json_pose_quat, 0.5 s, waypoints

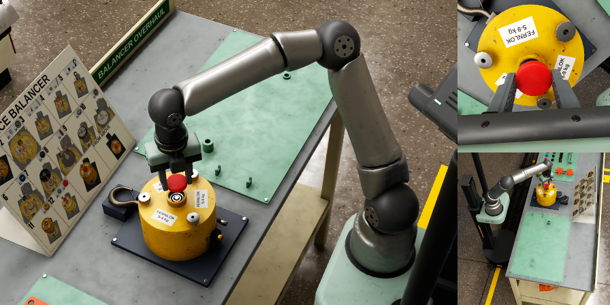R 485 159 1115, 0 0 -100, -72 -69 1, 44. Camera -28 951 2236, 29 -60 -74, -91 -42 -1
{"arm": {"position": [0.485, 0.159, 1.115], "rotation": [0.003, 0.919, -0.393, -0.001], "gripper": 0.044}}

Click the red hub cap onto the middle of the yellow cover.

{"arm": {"position": [0.486, 0.164, 1.111], "rotation": [0.000, 0.920, -0.393, -0.001], "gripper": 0.034}}
